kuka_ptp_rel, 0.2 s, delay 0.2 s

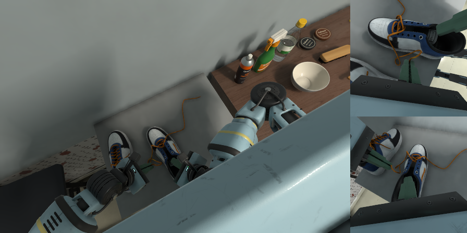R joints 90 24 -91 138 -156 95 84, 387 -8 116, 64 28 -72, 40 -92 0, 0. L joints 118 42 -111 115 -86 46 -18, 435 86 86, 2 -46 -89, -100 -5 1, 3. Torso joints 440. Base. Camera 307 -37 744, 33 -11 -94, -59 -80 -11

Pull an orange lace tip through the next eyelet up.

L: PTP_REL {A1 0.51, A2 -0.83, A3 0.54, A4 -0.97, A5 1.89, A6 4.34, A7 -7.94}
L: GRIP(6.0)
